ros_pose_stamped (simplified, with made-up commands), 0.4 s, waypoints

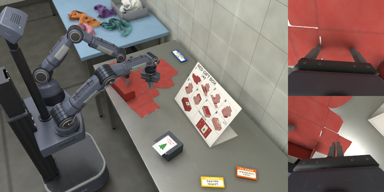R 622 -196 893, -2 1 -100, 58 -82 -1, 5. L 550 57 795, 0 0 -100, 7 -100 0, 100. Base. Camera -4 -1283 2127, 32 61 -72, 87 -50 -3
right_pose: {position: {x: 0.6223, y: -0.1957, z: 0.8930}, orientation: {x: -0.953, y: -0.304, z: 0.008, w: 0.005}}
right_gripper: {position: 0.0045}
left_pose: {position: {x: 0.5498, y: 0.0571, z: 0.7949}, orientation: {x: -0.999, y: -0.034, z: -0.001, w: 0.000}}
left_gripper: {position: 0.1003}
base: {forward: 0.0000, left: 0.0000, turn_left: 0.000}

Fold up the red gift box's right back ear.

right_pose: {position: {x: 0.6496, y: -0.2115, z: 0.8460}, orientation: {x: -0.988, y: -0.153, z: 0.005, w: 0.003}}
right_gripper: {position: 0.0004}
left_pose: {position: {x: 0.5500, y: 0.0574, z: 0.7843}, orientation: {x: -0.999, y: -0.036, z: -0.001, w: -0.001}}
left_gripper: {position: 0.1005}
base: {forward: -0.0001, left: 0.0000, turn_left: 0.000}
